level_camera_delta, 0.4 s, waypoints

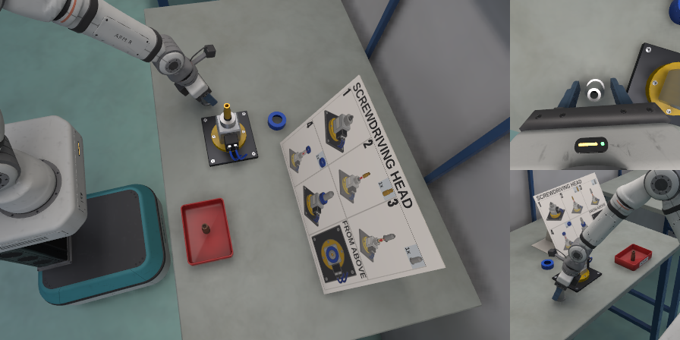R -110 776 585, 33 92 22, 56 0 -83, 58. Camera 806, 4 92 40, 100 -4 0

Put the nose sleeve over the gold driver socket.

R499499499500500500461
